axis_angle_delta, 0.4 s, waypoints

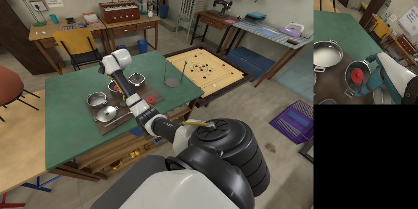R 634 -262 108, 2 0 -100, 100 5 2, 96, tips 15 -12 123, 23 106 124, 6 106 125, -10 40 66, -21 39 60. Base. Camera 70 -56 586, 43 -44 -79, -69 -73 3

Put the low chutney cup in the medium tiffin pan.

position: -3.0 0.5 0.0; rotation: -0.08 0.13 0.99 3.2; gripper: 7.0; thumb: 0.0 1.8 0.2; index: 0.0 -1.6 0.1; middle: 0.0 -1.6 0.0; ring: 0.0 0.0 -0.1; little: 0.0 0.0 0.0
base: 0.0 0.0 0.0
